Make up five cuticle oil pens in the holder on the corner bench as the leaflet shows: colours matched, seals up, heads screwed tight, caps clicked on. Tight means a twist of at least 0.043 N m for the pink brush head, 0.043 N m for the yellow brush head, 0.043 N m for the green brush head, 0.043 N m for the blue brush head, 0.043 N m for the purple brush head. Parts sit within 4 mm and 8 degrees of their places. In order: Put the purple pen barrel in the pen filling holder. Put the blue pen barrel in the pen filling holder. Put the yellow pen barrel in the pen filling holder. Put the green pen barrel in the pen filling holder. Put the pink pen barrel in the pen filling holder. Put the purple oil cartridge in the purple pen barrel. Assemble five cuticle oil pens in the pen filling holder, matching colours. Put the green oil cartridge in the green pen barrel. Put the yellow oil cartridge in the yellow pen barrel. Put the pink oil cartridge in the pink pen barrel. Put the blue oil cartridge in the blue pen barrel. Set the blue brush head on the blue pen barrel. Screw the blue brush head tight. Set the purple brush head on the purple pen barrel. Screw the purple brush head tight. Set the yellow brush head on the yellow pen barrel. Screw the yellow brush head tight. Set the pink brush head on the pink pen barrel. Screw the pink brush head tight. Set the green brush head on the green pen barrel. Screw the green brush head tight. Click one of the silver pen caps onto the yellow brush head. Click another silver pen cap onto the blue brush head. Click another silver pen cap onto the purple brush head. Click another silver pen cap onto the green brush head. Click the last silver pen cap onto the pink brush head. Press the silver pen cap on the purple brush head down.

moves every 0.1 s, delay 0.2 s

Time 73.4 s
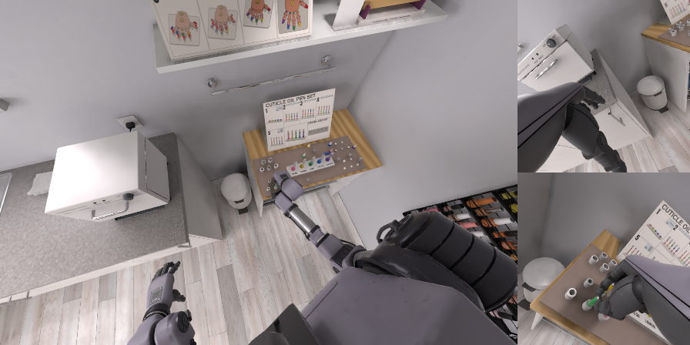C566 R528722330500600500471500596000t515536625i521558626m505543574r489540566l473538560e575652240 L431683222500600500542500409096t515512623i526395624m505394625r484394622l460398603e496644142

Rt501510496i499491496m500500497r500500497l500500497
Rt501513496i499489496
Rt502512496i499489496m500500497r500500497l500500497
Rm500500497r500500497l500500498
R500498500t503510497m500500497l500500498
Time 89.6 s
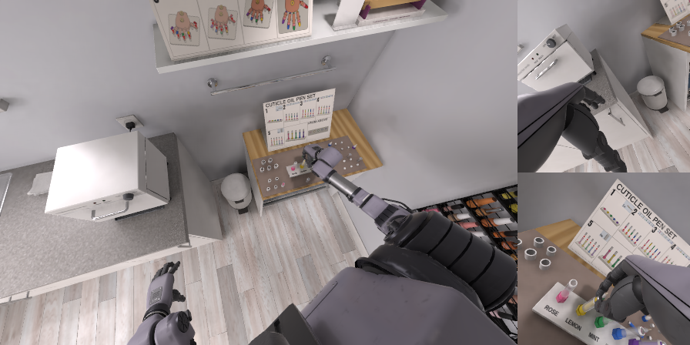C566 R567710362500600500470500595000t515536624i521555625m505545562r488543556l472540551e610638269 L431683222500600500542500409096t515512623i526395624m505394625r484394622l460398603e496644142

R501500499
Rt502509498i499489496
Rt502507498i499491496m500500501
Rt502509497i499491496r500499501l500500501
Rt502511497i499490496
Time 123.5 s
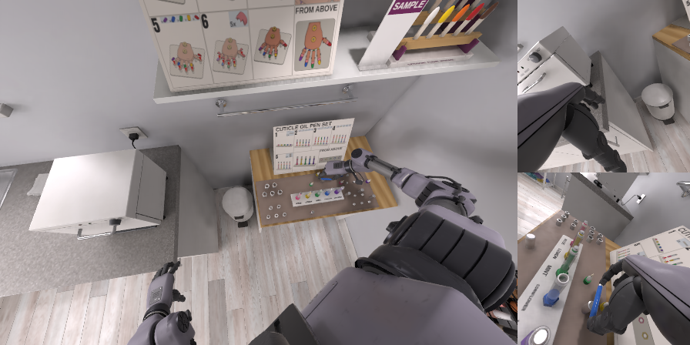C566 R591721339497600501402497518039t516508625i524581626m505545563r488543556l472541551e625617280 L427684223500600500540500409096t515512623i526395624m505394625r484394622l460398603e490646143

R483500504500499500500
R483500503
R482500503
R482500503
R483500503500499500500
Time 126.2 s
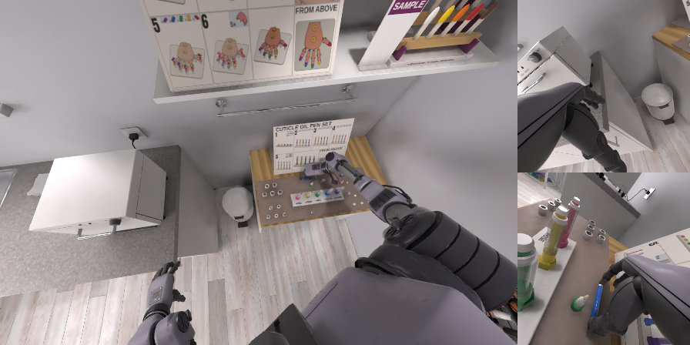C566 R570735343497600500401497515039t515508624i524581626m505545563r488543556l472541551e603637281 L427684223500600500540500409096t515512623i526395624m505394625r484394622l460398603e490646143

hold
R500500500
hold
hold
hold
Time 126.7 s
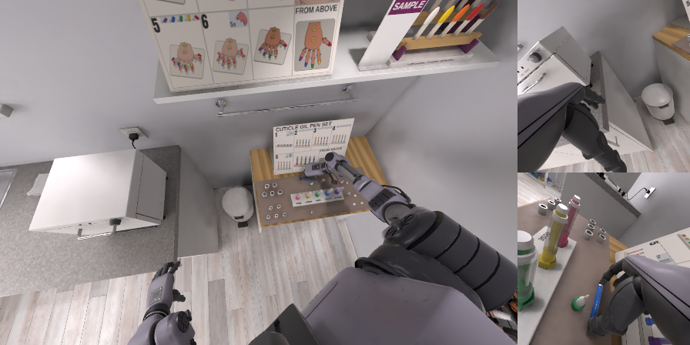C566 R570736343497600500401497515039t515508624i524581626m505545563r488543556l472541551e603637281 L427684223500600500540500409096t515512623i526395624m505394625r484394622l460398603e490646143

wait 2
Rt502509500i499492499
Rt501504500i500497500
Rt500499500i500501500
hold
Rt500499500
Rt500499500i500501500
Rt500497500i500502500
Rt500494500i501507500m500499502r500499502l500499502
Rt500494500i500506500m500499506r500499505l501498505
Rm500500507r500499505l501498506
Rt501500500m500500506r500499505l500498505
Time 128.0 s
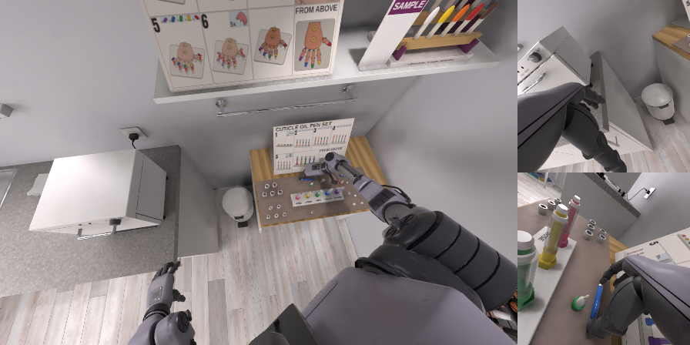C566 R570736343497600500401497515047t515503624i524587626m505544564r488542557l472540552e603637281 L427684223500600500540500409096t515512623i526395624m505394625r484394622l460398603e490646143

Rt500502500m500500506r500499505l500499503
Rt500503500r500499504l500500502
Rr500499503
Rm500500501l500500501
hold
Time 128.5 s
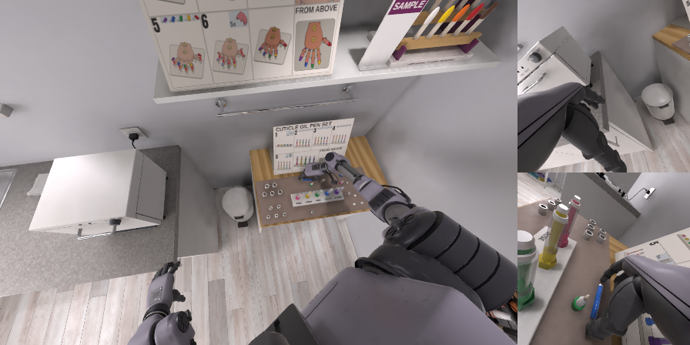C566 R570736343497600500401497515048t515503624i524589626m505544574r489541565l473538559e603637281 L427684223500600500540500409096t515512623i526395624m505394625r484394622l460398603e490646143

R500494500
R500488500500500499500
R501484500500500498500
R500482500
R500482500500500499500
R500485500
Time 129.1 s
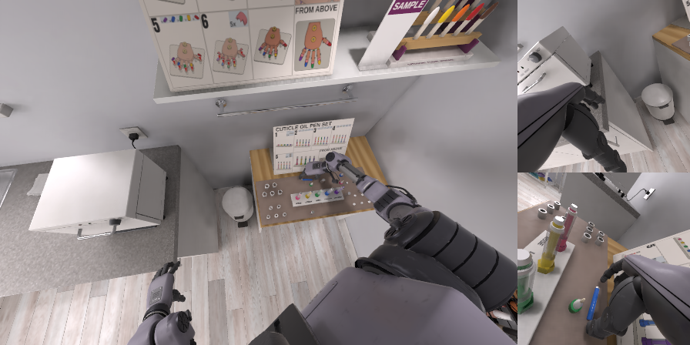C566 R570732343499600500401499515048t515504624i524589626m505544574r489540566l473538559e607635279 L427684223500600500540500409096t515512623i526395624m505394625r484394622l460398603e490646143

R499491500
R500497500
hold
hold
R500500500
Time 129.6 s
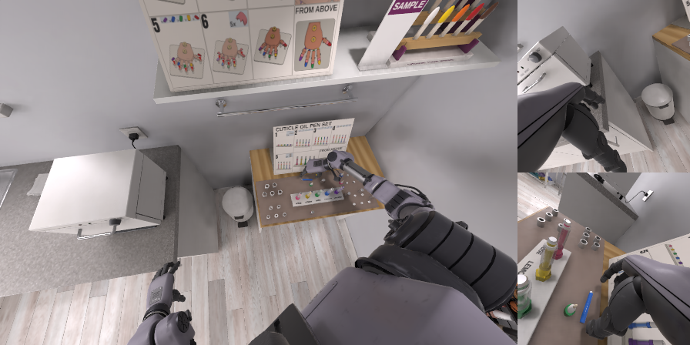C566 R570725343500600500401500515048t515504624i524589626m505544574r489540566l473538559e612631278 L427684223500600500540500409096t515512623i526395624m505394625r484394622l460398603e490646143

Rt500499500i500501500
Rt500495501i501506501
Rt500489500i501512500
Rt500487499i501513499
Rt500490498
hold
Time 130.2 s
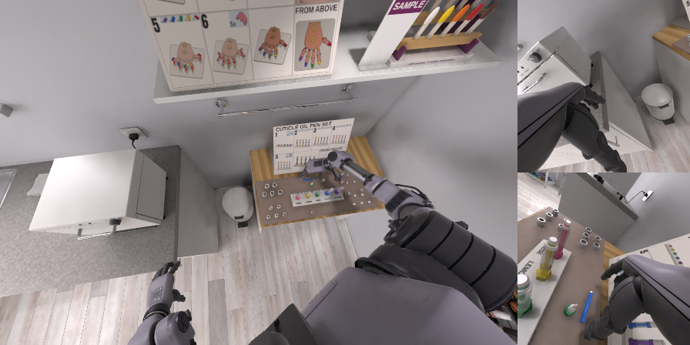C566 R570725343500600500401500515061t515496625i525599626m505544574r489540566l473538559e612631278 L427684223500600500540500409096t515512623i526395624m505394625r484394622l460398603e490646143

hold
hold
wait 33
R500499500500505499500t501509502i500497501
R500498500500509500500t500513502i499493501
R500497499500512500500t500515500i499491501
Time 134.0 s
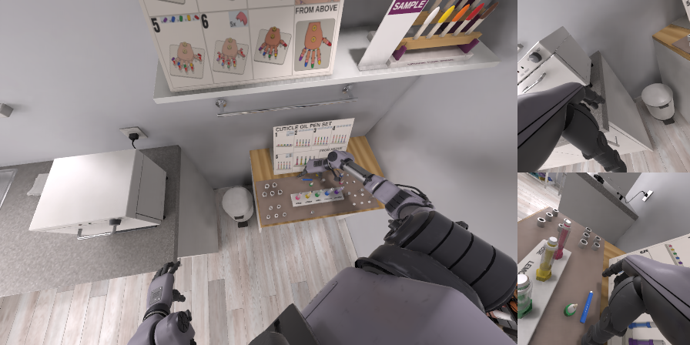C566 R570725343500600500401500515071t515488623i526605625m505544574r489540566l473538559e612631278 L427684223500600500540500409096t515512623i526395624m505394625r484394622l460398603e490646143

R500497500500513500500t500512494i499490500
R500497500501516500500t500510490i499490497
R500497500501518500500t500509487i499490493
R500497499502518499500t500510489i499490488
R499497499502519499500t500510494i499491487
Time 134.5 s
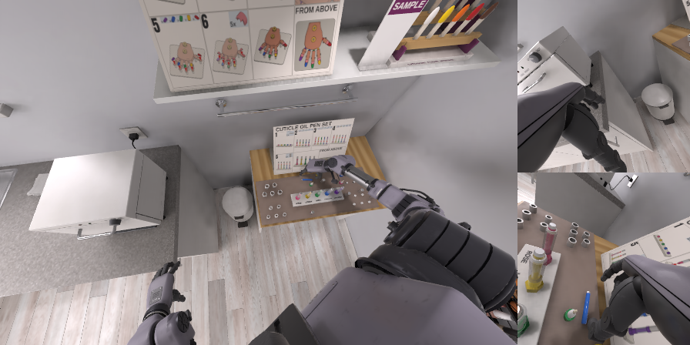C566 R570724343500600501407500537044t515508619i524590625m505544574r489540566l473538559e616630273 L427684223500600500540500409096t515512623i526395624m505394625r484394622l460398603e490646143

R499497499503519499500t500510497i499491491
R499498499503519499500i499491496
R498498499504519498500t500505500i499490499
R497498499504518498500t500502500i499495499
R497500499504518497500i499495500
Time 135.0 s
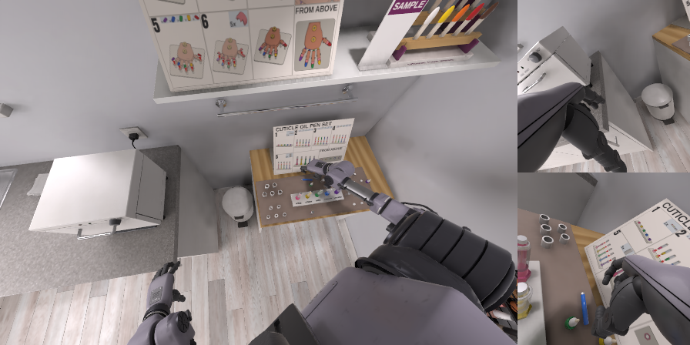C566 R570722343503600503425500566021t515523608i523574610m505544574r489540566l473538559e617633263 L427684223500600500540500409096t515512623i526395624m505394625r484394622l460398603e490646143

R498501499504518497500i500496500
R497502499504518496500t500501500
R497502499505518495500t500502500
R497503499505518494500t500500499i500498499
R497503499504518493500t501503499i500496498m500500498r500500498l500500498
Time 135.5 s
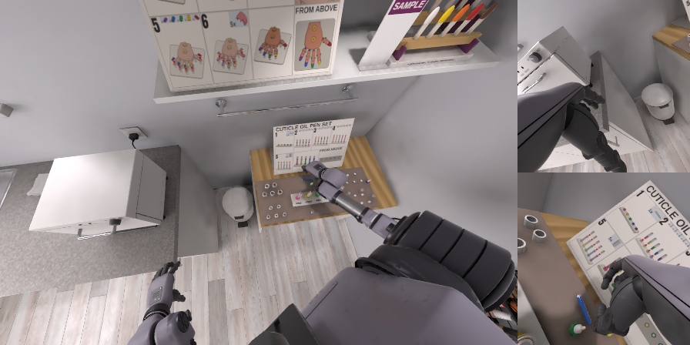C566 R569722343510599508450498587014t515525608i522565610m505544574r489540566l473538559e610640253 L427684223500600500540500409096t515512623i526395624m505394625r484394622l460398603e490646143

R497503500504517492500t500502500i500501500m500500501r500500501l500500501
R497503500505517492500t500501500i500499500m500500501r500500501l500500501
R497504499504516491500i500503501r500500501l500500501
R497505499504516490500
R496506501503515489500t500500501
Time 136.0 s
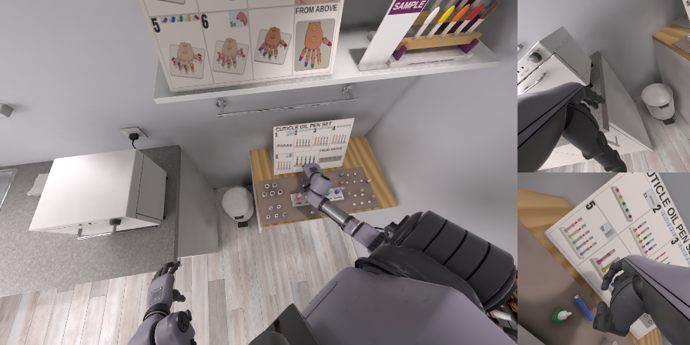C566 R568723342525596510480495598010t516528608i522563609m505544574r489540566l473538560e597647248 L427684223500600500540500409096t515512623i526395624m505394625r484394622l460398603e490646143

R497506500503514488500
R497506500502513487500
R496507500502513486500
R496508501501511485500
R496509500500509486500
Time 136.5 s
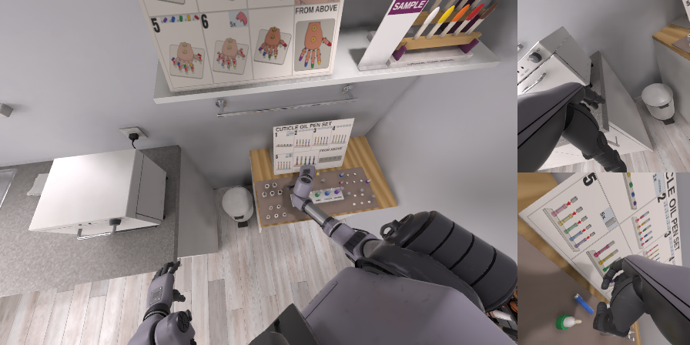C566 R568726342546589506506490599012t516528609i523565609m505544574r489540566l473538560e580653250 L427684223500600500540500409096t515512623i526395624m505394625r484394622l460398603e490646143

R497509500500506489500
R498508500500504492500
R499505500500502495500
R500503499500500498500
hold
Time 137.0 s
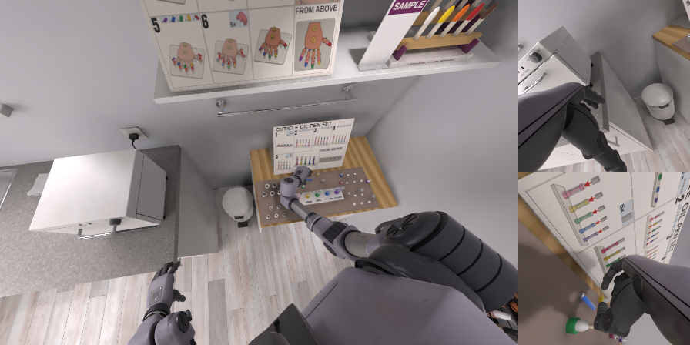C566 R566730342564577499518487598011t515528609i523565609m505544574r489540566l473538560e565654257 L427684223500600500540500409096t515512623i526395624m505394625r484394622l460398603e490646143

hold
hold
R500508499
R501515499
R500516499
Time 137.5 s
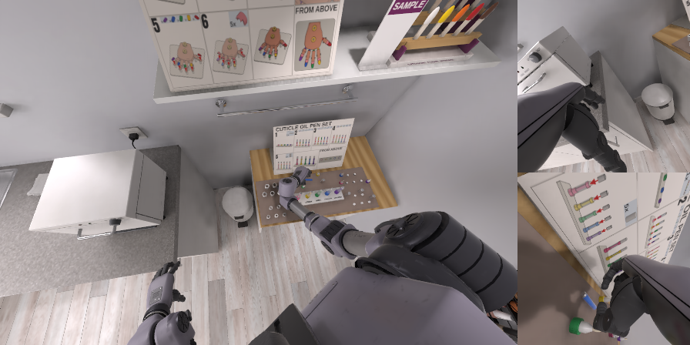C566 R566730342566575499517486598012t516528609i523565609m505544574r489540566l473538560e564654258 L427684223500600500540500409096t515512623i526395624m505394625r484394622l460398603e490646143

R500514500
R500509500
R502507497t501500500
R503504496500500500500t501499500
hold
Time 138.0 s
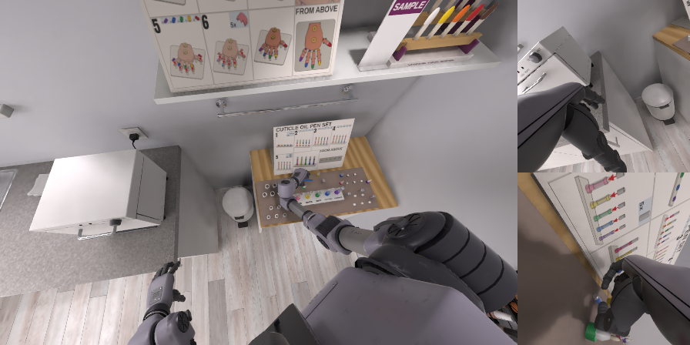C566 R566736343566575499518486598010t515529608i523565609m505544574r489540566l473538560e561654262 L426684223500600500540500409096t515512623i526395624m505394625r484394622l460398603e490646143

hold
hold
R501501499
R500501500
R500502500
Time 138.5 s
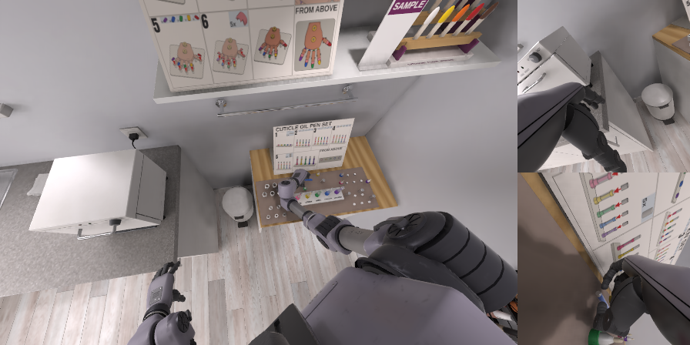C566 R566737342566575499518486598011t515528608i523565609m505544574r489540566l473538560e561653262 L427684223500600500540500409096t515512623i526395624m505394625r484394622l460398603e490646143

hold
R500502500
R500502500
R500502500
R500502500
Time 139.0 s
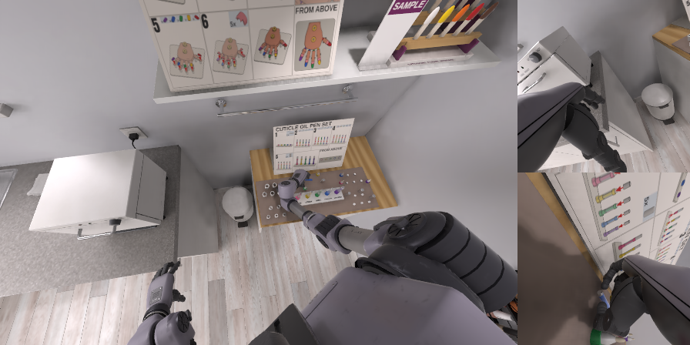C566 R567738342566575499518486598011t515528608i523565609m505544574r489540566l473538560e560653263 L427684223500600500540500409096t515512623i526395624m505394625r484394622l460398603e490646143

hold
R500500500
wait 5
Rt500501500
Rt500504500i499496500
Rt500505500
Ri499495500
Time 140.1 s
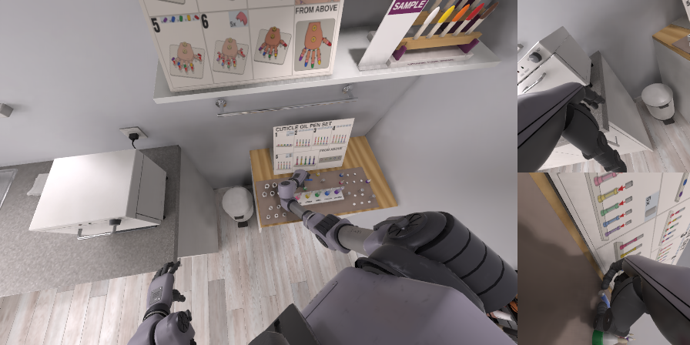C566 R566739342566575499518486598011t515528608i523565609m505544574r489540566l473538560e560653263 L427684223500600500540500409096t515512623i526395624m505394625r484394622l460398603e490646143

Ri499495500
Rt500502500i499495500
Rt500502500i499495500
Rt500503500i499495500
Rt500503500i499495500
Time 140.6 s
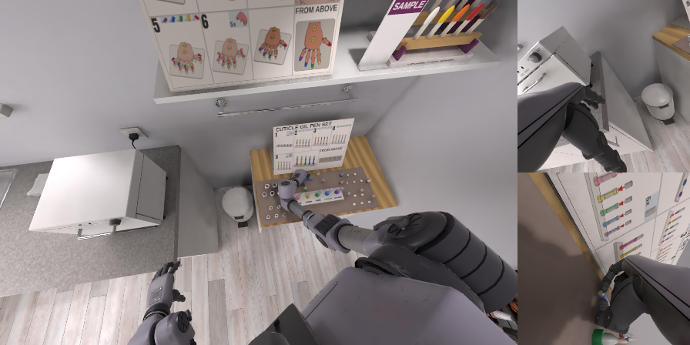C566 R566739342566575499518486597003t515533608i522558610m505544574r489540566l473538560e560653263 L427684223500600500540500409096t515512623i526395624m505394625r484394622l460398603e490646143

R500501499t500499500i500499500
Rt501501499i500498498m500500499r500500499l500500499
Rt501504497i500496496m500500497r500500497l500500497
Rt501507497i499494496
Rt501504498i500496498m500500497r500500497l500500497
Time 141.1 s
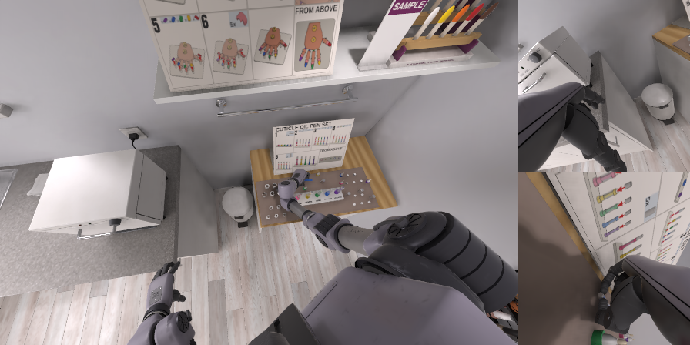C566 R566739342566575499518486597000t515534609i522555610m505544574r489540566l473538560e560653263 L427684223500600500540500409096t515512623i526395624m505394625r484394622l460398603e490646143

Rt500502499i500498499m500500497r500500497l500500498
Rm500500497l500500498
Rm500500497r500501497l500501498
Rm500500497
R500498500
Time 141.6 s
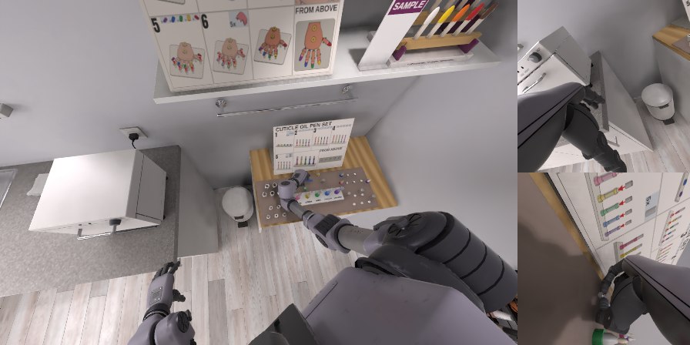C566 R566739342566575499518486598000t515535608i522555609m505544569r489540561l473538555e560653263 L427684223500600500540500409096t515512623i526395624m505394625r484394622l460398603e490646143

R500496500
R500494500
R500491500
R500490500
R500491500
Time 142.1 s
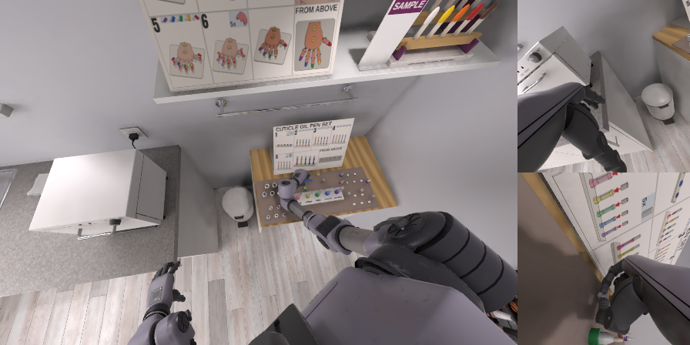C566 R566737342566576499518486598000t515535608i522555609m505544566r488541559l473539554e561654262 L427684223500600500540500409096t515512623i526395624m505394625r484394622l460398603e490646143

R500491500
R500490500
R500493500
hold
hold
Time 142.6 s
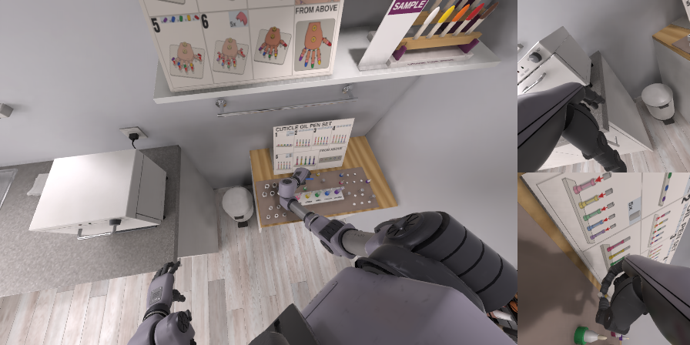C566 R566732341566576499518486598000t515535608i522555609m505544566r488541559l473539554e564654259 L427684223500600500540500409096t515512623i526395624m505394625r484394622l460398603e490646143

hold
R500492500
R500482500
R501472500
R501466500
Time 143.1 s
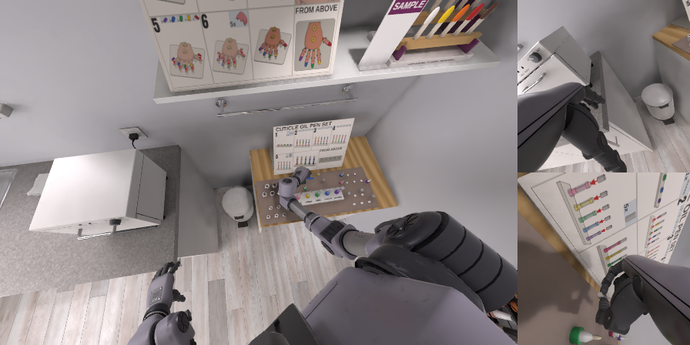C566 R566729342565576499518486597000t515535608i522555609m505544566r488541559l473539554e564654258 L427684223500600500540500409096t515512623i526395624m505394625r484394622l460398603e490646143

R500463500t501503499i500497499
R500465500
R500473500t501504499i500496499m500501499r500501499l500501499
R500480500t501505498i500495498m500501498r500501498l500501498
R500489500t501504498i500496498m500501498
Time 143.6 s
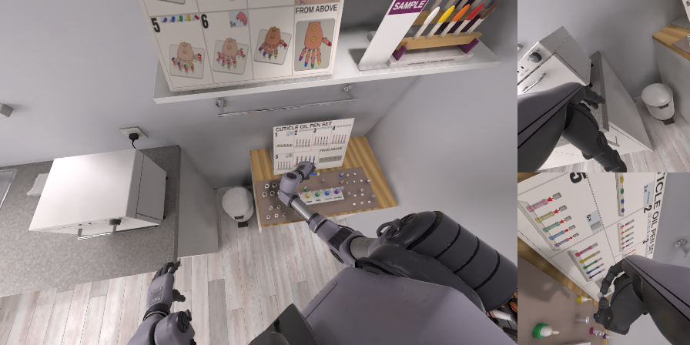C566 R566712342565576499517486598000t515535608i522554609m505544566r488541559l473539554e571654252 L427684223500600500540500409096t515512623i526395624m505394625r484394622l460398603e490646143

Rt501503499i500498499m500500499
Rm500499501r500500501l500500501
hold
Rm500500502 B499499499
R500500500 B495493494
